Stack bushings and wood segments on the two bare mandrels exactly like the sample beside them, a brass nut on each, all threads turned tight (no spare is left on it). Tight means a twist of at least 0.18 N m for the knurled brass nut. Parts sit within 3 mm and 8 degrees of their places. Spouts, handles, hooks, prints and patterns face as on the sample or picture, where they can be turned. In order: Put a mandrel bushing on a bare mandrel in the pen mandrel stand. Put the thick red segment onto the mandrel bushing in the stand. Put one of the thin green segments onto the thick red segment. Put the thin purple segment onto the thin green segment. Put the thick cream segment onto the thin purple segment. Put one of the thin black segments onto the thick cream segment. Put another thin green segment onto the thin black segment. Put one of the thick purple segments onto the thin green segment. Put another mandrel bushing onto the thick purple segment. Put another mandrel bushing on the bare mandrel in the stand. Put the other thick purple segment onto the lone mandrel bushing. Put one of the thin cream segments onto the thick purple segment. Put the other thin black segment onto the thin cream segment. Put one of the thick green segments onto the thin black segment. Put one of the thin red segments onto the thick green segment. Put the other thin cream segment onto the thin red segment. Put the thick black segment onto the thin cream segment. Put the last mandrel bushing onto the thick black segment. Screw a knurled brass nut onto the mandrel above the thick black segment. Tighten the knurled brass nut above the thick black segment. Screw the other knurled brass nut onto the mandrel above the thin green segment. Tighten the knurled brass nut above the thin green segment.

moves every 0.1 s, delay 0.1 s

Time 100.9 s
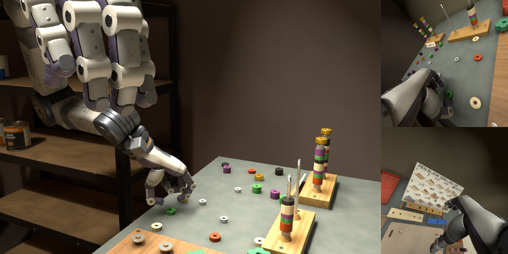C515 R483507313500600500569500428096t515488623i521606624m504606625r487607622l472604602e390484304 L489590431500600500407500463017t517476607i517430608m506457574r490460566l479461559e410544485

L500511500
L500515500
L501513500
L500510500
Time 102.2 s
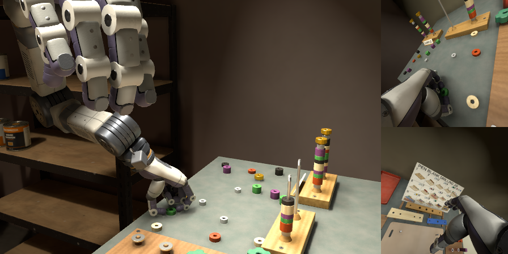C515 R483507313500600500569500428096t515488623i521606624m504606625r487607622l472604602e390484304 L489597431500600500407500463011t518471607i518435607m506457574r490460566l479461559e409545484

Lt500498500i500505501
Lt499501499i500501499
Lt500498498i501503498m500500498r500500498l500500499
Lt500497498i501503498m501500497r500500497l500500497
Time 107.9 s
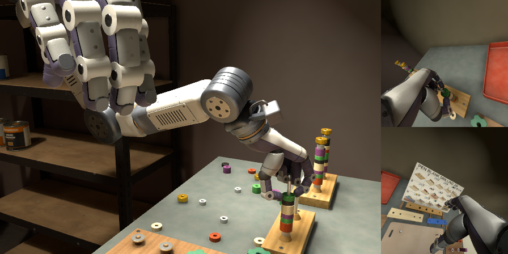C515 R483507313500600500569500428096t515488623i521606624m504606625r487607622l472604602e391484304 L544571396505599487408500461016t517475607i517432608m506455564r490458556l478459552e457544446

Lm500500506
L500500501m500501505r500500504l500500503
L499499502r500500502l500500502
L494497507r500500502l500500502
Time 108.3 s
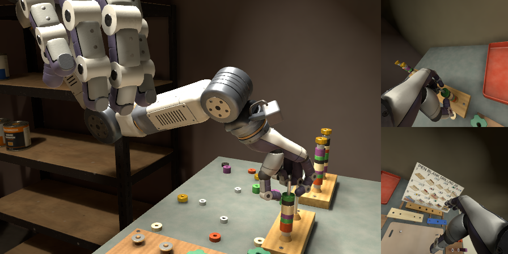C515 R483507313500600500569500428096t515488623i521606624m504606625r487607622l472604602e391484304 L544571396505599487408500461018t517476606i517430608m506456572r490459563l479460557e457544446

L487494514m500500501e493502516
L480494528502500501500r500500502e488504527
L477495541504500502500e484504535
L478499550505500502500e481503540
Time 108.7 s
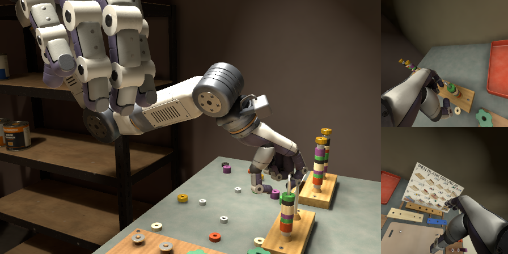C515 R483507313500600500569500428096t515488623i521606624m504606625r487607622l472604602e390484304 L539569402505599488408500461018t517476606i517430608m506456574r490459565l478460559e454545452

L481502554505500502500e480500542
L485506556504500502500e479497542
L488508557504500502500
L491510557503500502500
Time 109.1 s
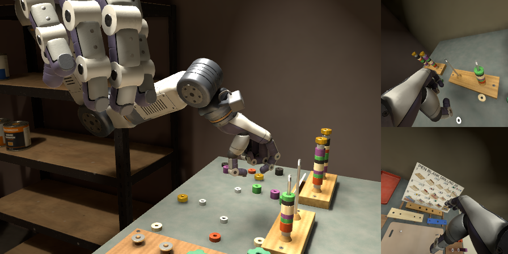C515 R483507313500600500569500428096t515488623i521606624m504606625r487607622l472604602e390484304 L532570423503600494408500461018t517476606i517430608m506456574r490459566l478460559e446546468

L492511558503500502500
L494512557503500501500
L495514557
L496515557502500501500
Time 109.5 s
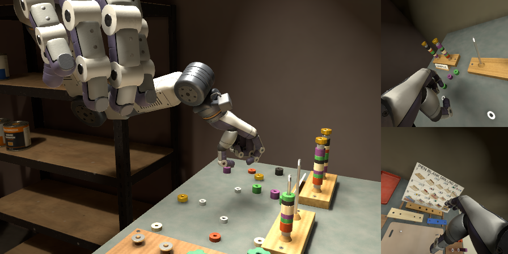C515 R483507314500600500569500428096t515488623i521606624m504606625r487607622l472604602e390484304 L528574445501600498408500461018t517476606i517430608m506456574r490459566l478460559e437543482

L496515557e479486530
L497515557
L497516557
L498517555
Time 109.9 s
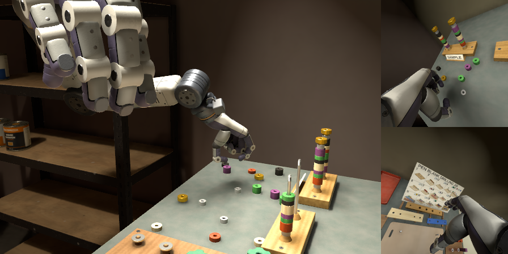C515 R483507313500600500569500428096t515488623i521606624m504606625r487607622l472604602e390484304 L527580468500600499408499461018t517476606i517430608m506456574r490459566l478460559e428538494

L498518551
L499517539
L499514526
L500508513
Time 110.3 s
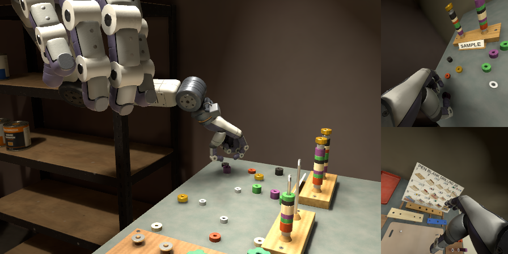C515 R483507314500600500569500428096t515488623i521606624m504606625r487607622l472604602e390484304 L526587488500600499408499461018t517476606i517430608m506456574r490459566l478460559e423534500

L499503505501500500500
hold
L500500499
hold
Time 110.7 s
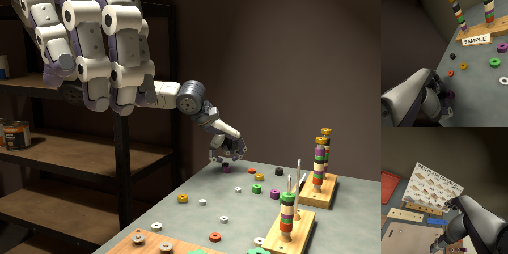C515 R483507313500600500569500428096t515488623i521606624m504606625r487607622l472604602e390484304 L526589491500600500408500462018t517476606i517430608m506456574r490459566l478460559e422533501

L500504499
L500509499
L500514499
L500514499
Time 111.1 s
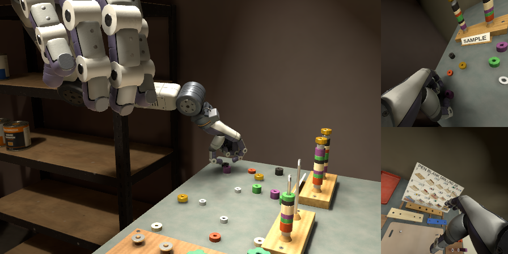C515 R483507313500600500569500428096t515488623i521606624m504606625r487607622l472604602e390484304 L526591491500600500408500461018t517476606i517430608m506456574r490459566l478460559e422534500

L500512500
L500509500
L500506500
hold
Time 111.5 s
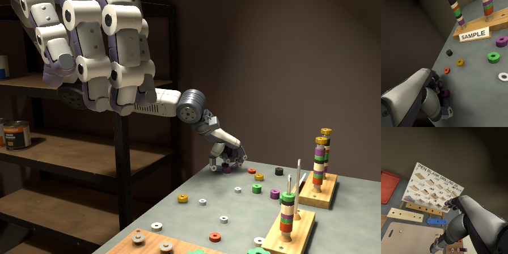C515 R483507313500600500569500428096t515488623i521606624m504606625r487607622l472604602e390484304 L526595491500600500408500462018t517476606i517430608m506456574r490459566l478460559e423535498

hold
hold
Lt501495500i500505500
hold
Li501505500
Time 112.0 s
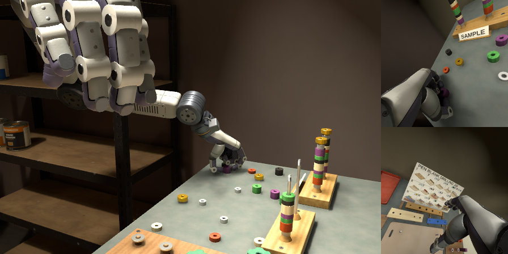C515 R483507313500600500569500428096t515488623i521606624m504606625r487607622l472604602e390484304 L526596491500600500408500461015t517474606i517433608m506456574r490459566l478460559e423536498

Li500505500
Lt500499500i500505500
Lt500503500i501505500
Lt500500499i500501499r500500499
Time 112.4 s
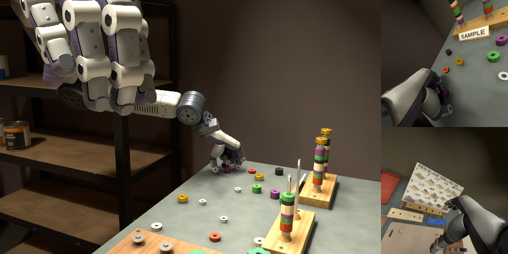C515 R483507313500600500569500428096t515488623i521606624m504606625r487607622l472604602e390484304 L526596491500600500408500461010t517472607i518438608m506456574r490459566l478460559e423536498

Lt500497498i500502498m500500497r500500497l501500498
Lt500494498i500502498
Lm500500497r500500497l501500497
Lt501495499i501506498m500500497r500500497
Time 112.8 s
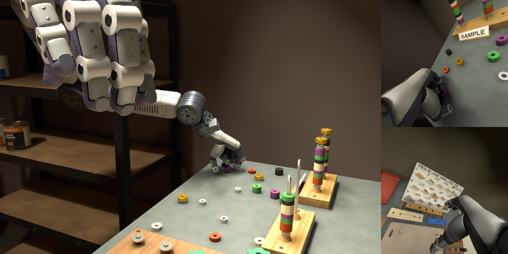C515 R483507313500600500569500428096t515488623i521606624m504606625r487607622l472604602e390484304 L526596491500600500408500461008t517470606i518438607m506456572r490460564l479460557e423536498

Lm500500497l501500498
Lm500500497r500500497l500500498
Lt500496498m500500497l500500498
hold
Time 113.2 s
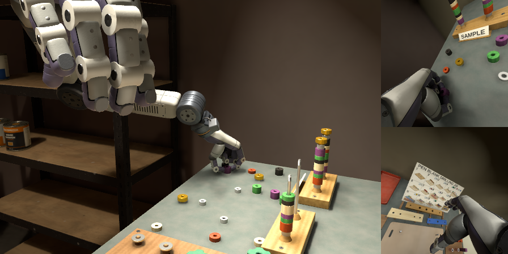C515 R483507313500600500569500428096t515488623i521606624m504606625r487607622l472604602e390484304 L526596491500600500408500461008t518470606i518438608m507456568r490460561l479460555e423536498

L500499500m500500497r500499497l500499498
L500496499
L500491497m500500497l500499498
L499484489e500497504
L499478479m500499498r500499498l500499499
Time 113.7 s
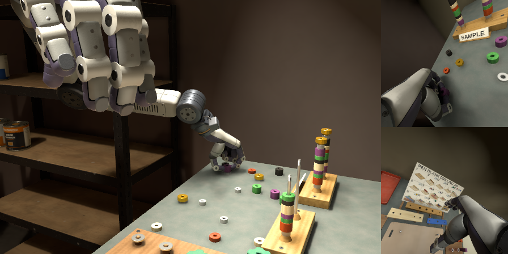C515 R483507313500600500569500428096t515488623i521606624m504606625r487607622l472604602e390484304 L526594490500600500408500462008t518470606i518438608m507456565r490459558l478459552e423535498

L500474465
L502472454
L503473448
L505475447
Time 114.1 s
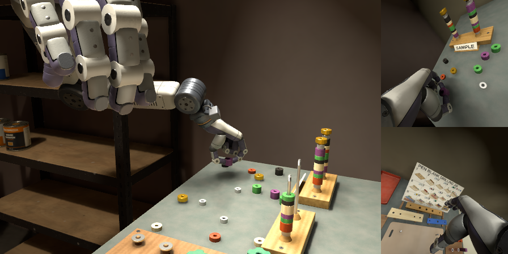C515 R483507314500600500569500428096t515488623i521606624m504606625r487607622l472604602e391484304 L526585478500600500408500462008t518470606i518438608m507455563r490458556l478458551e424536497

L506477446
L507478446
L509479446e531507475
L510479444e533506472
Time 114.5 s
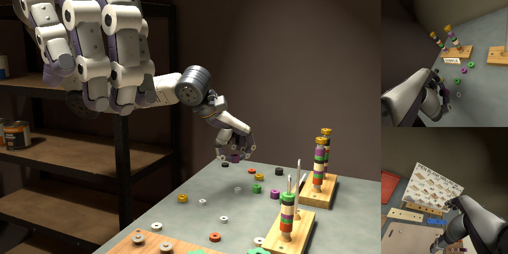C515 R483507313500600500569500428096t515488623i521606624m504606625r487607622l472604602e391484304 L528576457500600500408500461008t518470606i518438608m507455563r490458556l478458551e433541488

L511481445e534505468
L512482445e533504464
L513482445e533502461
L514482445e532500459
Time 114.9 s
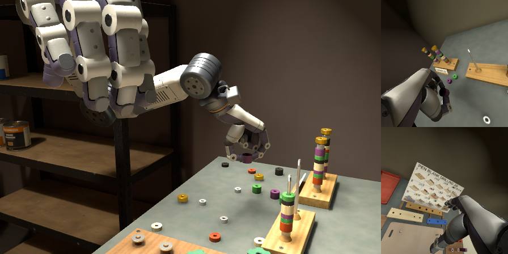C515 R483507313500600500569500428096t515488623i521606624m504606625r487607622l472604602e391484304 L532568435500600500408500461008t518470606i518438608m507455563r490458556l478458551e446543476

L515483445e531497456
L516484446e529495454
L516485446e526492454
L516487450e523490456
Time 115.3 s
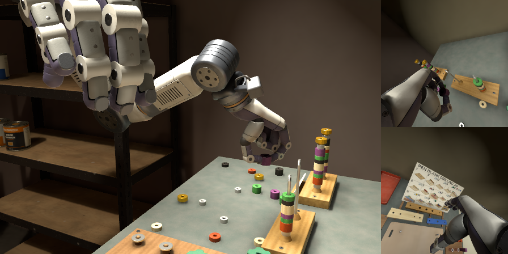C515 R483507313500600500569500428096t515488623i521606624m504606625r487607622l472604602e391484304 L538561414500600500408500461008t518470606i518438608m507455563r490458556l478458551e459542459

L514490460e518491464
L510494473e511493475
L505498486e505496488
L502499495
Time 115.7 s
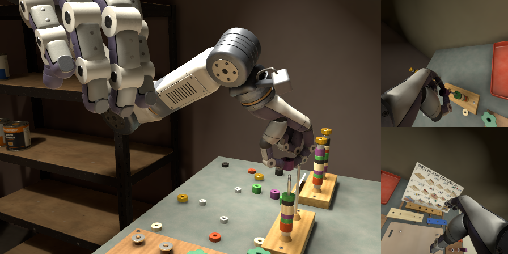C515 R483507313500600500569500428096t515488623i521606624m504606625r487607622l472604602e391484304 L543557398499600500408500461008t518470606i518438608m507455563r490458556l478458551e466538444

hold
hold
L500500500
L500502500
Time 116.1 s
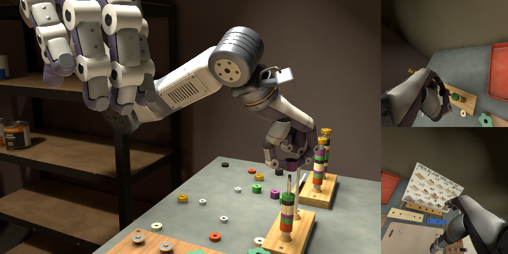C515 R483507314500600500569500428096t515488623i521606624m504606625r487607622l472604602e390484304 L544557396500600500408500461008t518470606i518438608m507455563r490458556l478458551e467538443

L500504500
L500506500
L500505500
L500505500
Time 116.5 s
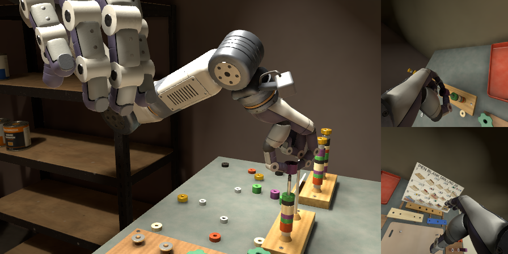C515 R483507313500600500569500428096t515488623i521606624m504606625r487607622l472604602e390484304 L544558396500600500408500462008t518470606i518438608m507455563r490458556l478458551e466538443

L500504500
L499507500
L499510500
L500514501498500499500t498496498i501507496r499499500
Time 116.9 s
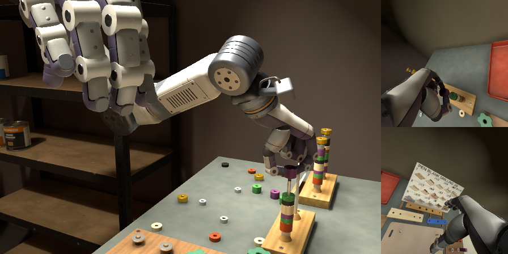C515 R483507313500600500569500428096t515488623i521606624m504606625r487607622l472604602e390484304 L544561396500600500408500462008t518470606i518438608m507455563r490458556l478458551e466538443

L500516501494499497500
L500516501492499496500
L499513500492500496500
L500508500494500497500
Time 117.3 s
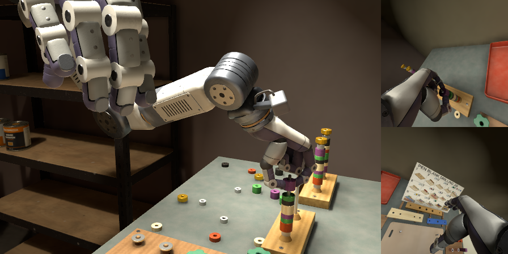C515 R483507313500600500569500428096t515488623i521606624m504606625r487607622l472604602e390484304 L544566396503600493408500461008t517470606i518437608m507455563r489457556l478458551e462541446

L500504500496500499500
hold
hold
hold
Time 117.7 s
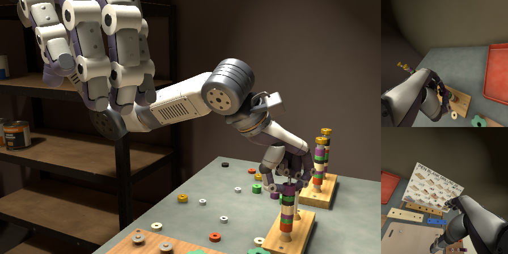C515 R483507313500600500569500428096t515488623i521606624m504606625r487607622l472604602e390484304 L544568396505599488408500461008t517470606i518437608m507455563r489457556l478458551e459542447

Lt501498499i501504498
Lt501500500i500501500
Lt500502500i500498500
Lt499505501i499496500
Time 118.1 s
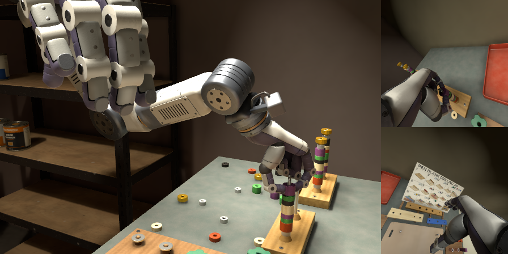C515 R483507313500600500569500428096t515488623i521606624m504606625r487607622l472604602e390484304 L544568396505599488408500461009t517470607i518437608m507455563r489457556l478458551e459542447

Lt499507500i499493499m500501503r500501502l500501501
Lm500501507r500501504l500500503
Lt500502499i500497500m500502507l501502505
Lm500501507r500501507l501501503
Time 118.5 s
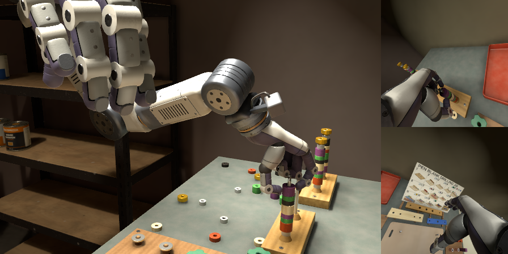C515 R483507313500600500569500428096t515488623i521606624m504606625r487607622l472604602e390484304 L544568396505599488408500461019t516477607i517430607m507456567r490458559l478459553e459542447

L500500501m500500505l501502504
Lr500501505
L497500505501500500500m500499502r500500502l501501503
L493501512502500500500r500500501
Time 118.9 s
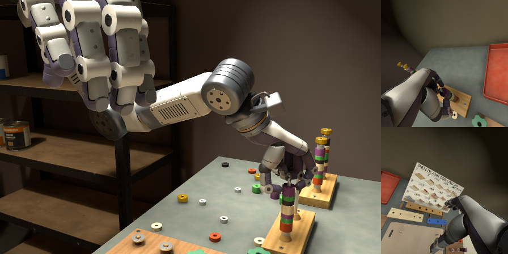C515 R483507313500600500569500428096t515488623i521606624m504606625r487607622l472604602e390484304 L544568396505599488408500461018t517476606i517430608m507457573r490460565l478461558e459542447

L485506522504500501500
L475514530506500503500l500500501
L467522534507501504500e477508533
L462528534506501503500e472508535
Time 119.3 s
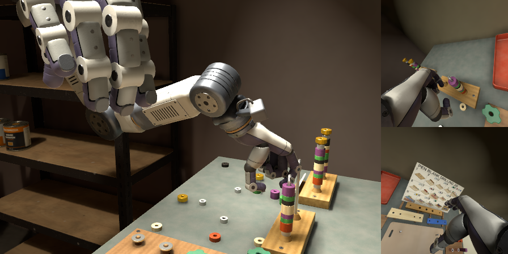C515 R483507313500600500569500428096t515488623i521606624m504606625r487607622l472604602e390484304 L537572405503600494408500461018t517476606i517430608m507456574r490460566l479461559e455544454

L462532531505501502500t500499500i500502500e467507534
L464535529t500496499i500504498m500500498r500500498l500499498e464506531
L470533523t500499500i500501500m499500500r501500500l501500500e469503525
L479527516t500497499i500503499m500500499r500500499l501500499
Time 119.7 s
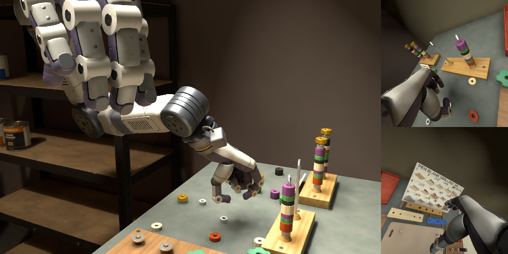C515 R483507313500600500569500428096t515488623i521606624m504606625r487607622l472604602e390484304 L522584418500600500407500462015t517474606i517433607m507456573r490459565l478461559e443547467

L489518508t500501501i500500501m500500501r500500501l501500501
Lt501498500i501503500m500500499r500500499l500500499
Lt501500500i500501500m500500501r500500501l500500501
L500500500t501499500i500499500
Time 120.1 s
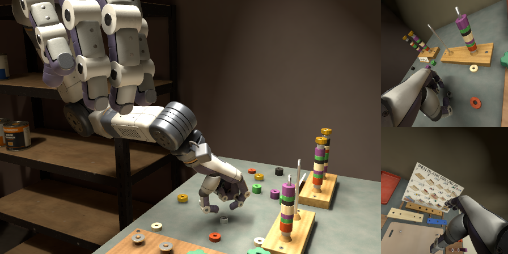C515 R483507313500600500569500428096t515488623i521606624m504606625r487607622l472604602e390484304 L518590421500600500407500462013t517473606i518434607m506456573r490460565l479461559e436548472

Li499499500
L500501500
L500506500
L500511500
L500514500
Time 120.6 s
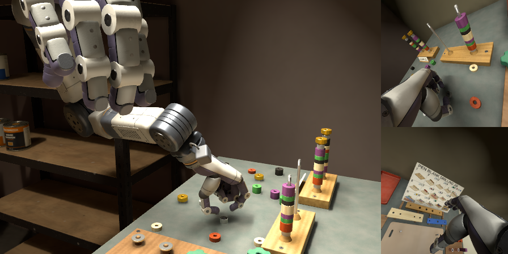C515 R483507313500600500569500428096t515488623i521606624m504606625r487607622l472604602e390484304 L518592421500600500407500462013t518473606i517433607m506456574r490460566l479461560e436548472

L500513500
L500510500
L500507500
L500504500
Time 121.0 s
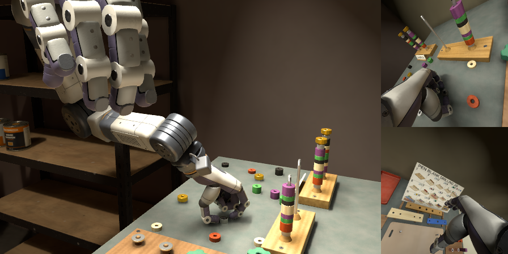C515 R483507313500600500569500428096t515488623i521606624m504606625r487607622l472604602e390484304 L518596421500600500407500462013t518473606i517433607m506456574r490460566l479461560e435548471

hold
hold
Lt500495501i501504501
hold
Lt500496500i501504501
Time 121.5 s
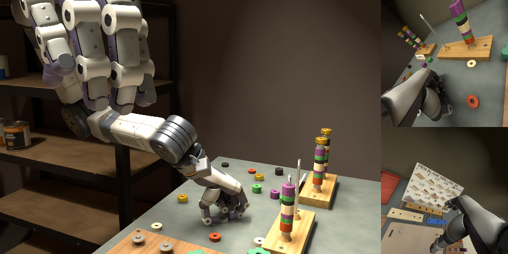C515 R483507314500600500569500428096t515488623i521606624m504606625r487607622l472604602e390484304 L518597421500600500408500462010t518471607i518435607m506456574r490460566l479461560e435548471

Li500505500
Lt500499500i500505500
Lt500502500i500505500
Lt500501499i500501499
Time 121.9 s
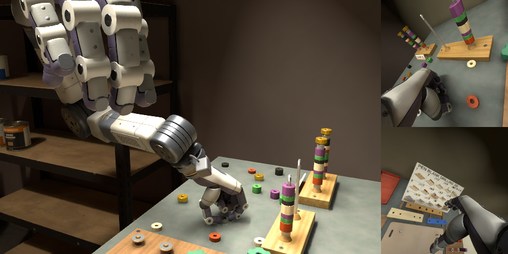C515 R483507313500600500569500428096t515488623i521606624m504606625r487607622l472604602e390484304 L518597421500600500408500462005t518468607i518439608m506456574r490460566l479461560e435548471

Lt500498498i500502498m500500498r500500498l500500498
Lt500495498m500500497r500500497l501500497
Li500503499m500500497
Li500504499m500500497r500500497l501499497
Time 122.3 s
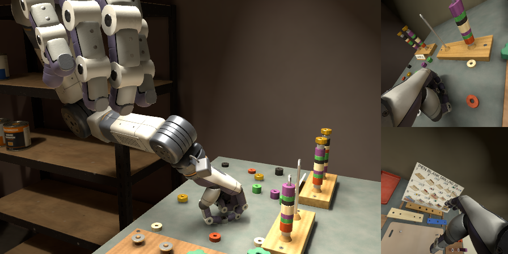C515 R483507313500600500569500428096t515488623i521606624m504606625r487607622l472604602e390484304 L518597421500600500407500462004t518468606i518440607m506456572r490460564l479461558e435548471

Li501504499m500500497r500500497
Lt501496499m500500497l500500498
Li501505499m500500497r500500497l500500498
Lm500500497l500500498
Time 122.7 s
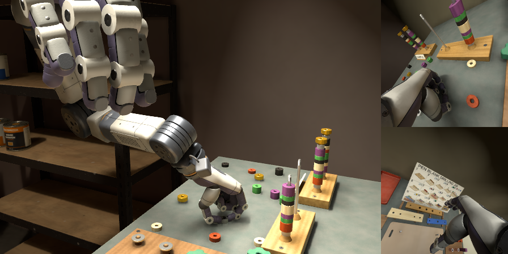C515 R483507313500600500569500428096t515488623i521606624m504606625r487607622l472604602e390484304 L518597421500600500408500462004t518467606i519440607m506456568r490460561l479460555e435548471

hold
L500497499t500496498m500500497r500499497l500499498
L501492498
L504483496
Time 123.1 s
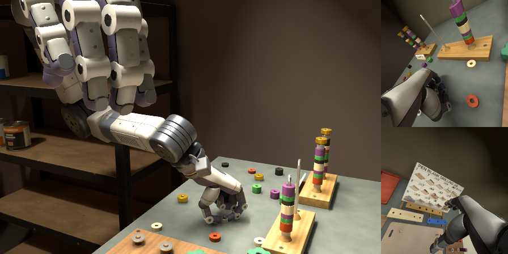C515 R483507313500600500569500428096t515488623i521606624m504606625r487607622l472604602e390484304 L518596421500600500407500462004t518467606i518441608m506456565r490459558l479460552e435548471

L507474494m500499498r499499499l500499499
L512464489
L517457484e527496485
L523454479r500498499e534494479
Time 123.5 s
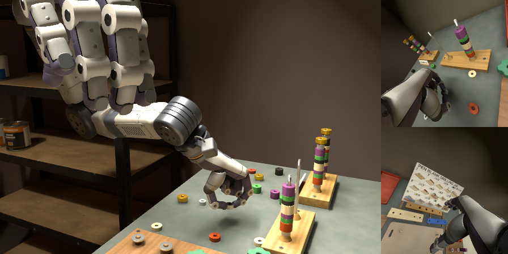C515 R483507314500600500569500428096t515488623i521606624m504606625r487607622l472604602e390484304 L521585418500600499408500462004t518467606i518440608m506455563r490458557l478459551e438548469

L525456476e537492474
L528459474
L529461472500499500500
L530466471
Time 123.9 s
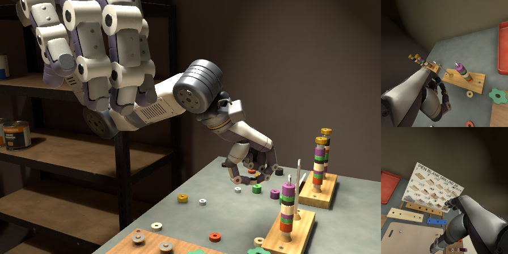C515 R483507313500600500569500428096t515488623i521606624m504606625r487607622l472604602e391484304 L531568408500600500408500462004t518467606i518440608m506455562r490457556l478459551e452545459

L530471471
L526482476
L519490482
L510497491
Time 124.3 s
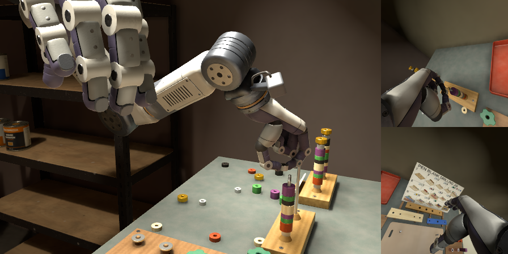C515 R483507313500600500569500428096t515488623i521606624m504606625r487607622l472604602e390484304 L542558398500600500408500461004t518467606i518440608m506455562r490457556l478459551e464540446

hold
hold
hold
hold
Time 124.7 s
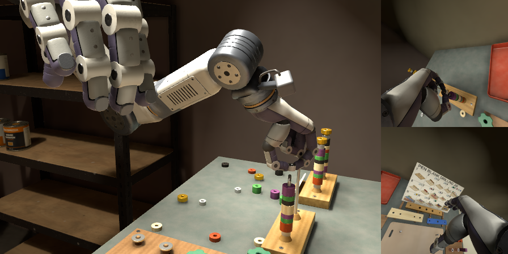C515 R483507314500600500569500428096t515488623i521606624m504606625r487607622l472604602e391484304 L544558396500600500408500461004t518467606i518440608m506455562r490457556l478459551e466538443

L500503500
L500505500
L499506501
L500505500
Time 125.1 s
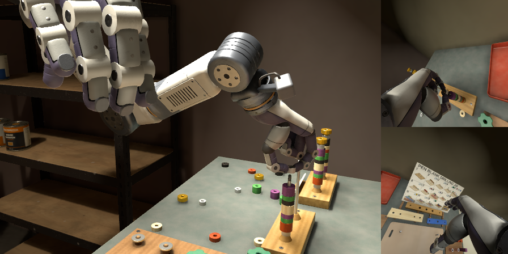C515 R483507313500600500569500428096t515488623i521606624m504606625r487607622l472604602e390484304 L544559396500600500408500461004t518467606i518440608m506455562r490457556l478459551e466539443

L500504500
L500504500
L500506500
L500509500
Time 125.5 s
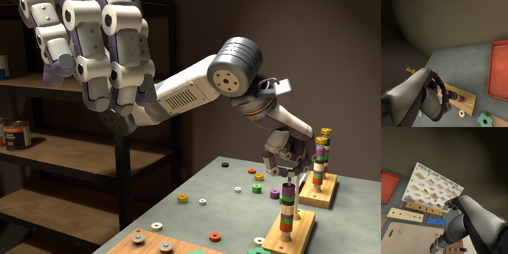C515 R483507313500600500569500428096t515488623i521606624m504606625r487607622l472604602e390484304 L544561397500600500408500461004t518467606i518440608m506455562r490457556l478459551e465539444

L500510500499500500500
L500509500498500499500
L500505500t501497499i501505497
hold
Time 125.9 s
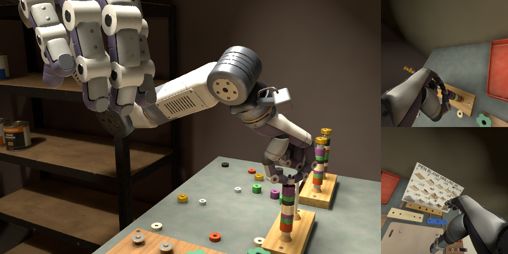C515 R483507313500600500569500428096t515488623i521606624m504606625r487607622l472604602e390484304 L544564396501600498408500461004t518467606i518440608m506455562r490457556l478459551e464540444

hold
Lt500498499i501504498
L500501500t500499500i500501500
Lt500501500i500499500
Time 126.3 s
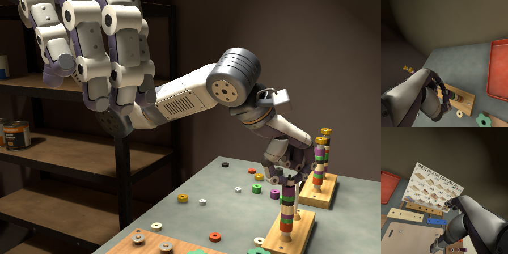C515 R483507313500600500569500428096t515488623i521606624m504606625r487607622l472604602e390484304 L544564396501600498408500461004t518467606i519441608m506455562r490457556l478459551e463540444

Lt500504501i500497500
Lt499505501i499495500
Lt499509501i499490499m500501505r500502503l500501501
Lt499506500i499492499m500501506r500501503l501502505
